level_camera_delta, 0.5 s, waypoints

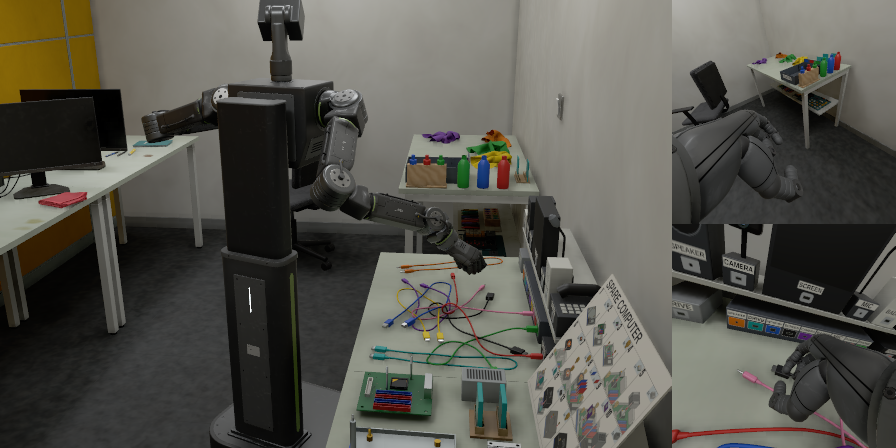R 363 741 1800, 19 92 34, 87 0 -50, 5, tips 15 27 90, 15 52 91, 6 37 62, -9 34 55, -18 33 49. L -243 550 2526, 45 87 -21, -41 0 -91, 20, tips 14 -17 91, 14 -62 91, 5 -36 62, -8 -34 55, -18 -33 50. Base. Camera 812, -1 31 95, 100 2 0

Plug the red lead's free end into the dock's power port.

R474529586502451499501t500500500m500500500r500500499l501500501 L500500500500500500499t501500500i500500500m500500500r500500500l501500499 B500500500
